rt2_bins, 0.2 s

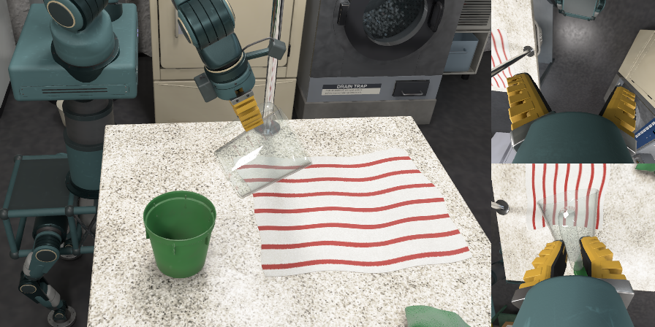R 385 -655 289, 38 7 -92, 19 -98 0, 18. L 393 -18 460, 0 0 -100, 0 100 0, 87. Camera 239 -1486 848, 14 77 -62, 99 -13 6

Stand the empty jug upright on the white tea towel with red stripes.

0 154 141 113 136 90 115 234 128 128 128 128 128 128 1
